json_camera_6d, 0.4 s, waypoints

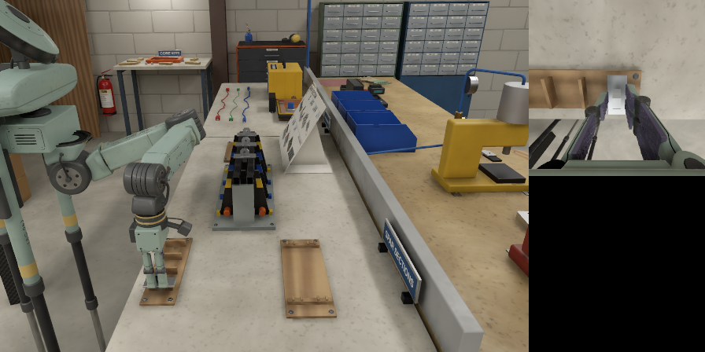R -244 230 935, 1 91 41, 1 41 -91, 27. Base. Camera 643, -1 -91 -41
{"arm": {"position": [-0.244, 0.230, 0.935], "rotation": [1.000, -0.010, 0.007, 0.010, 0.411, -0.912], "gripper": 0.027}, "base": [0.000, 0.000, 0.000]}

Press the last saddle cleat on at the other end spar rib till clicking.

{"arm": {"position": [-0.244, 0.231, 0.935], "rotation": [1.000, -0.010, 0.007, 0.010, 0.410, -0.912], "gripper": 0.017}, "base": [0.000, 0.000, 0.000]}
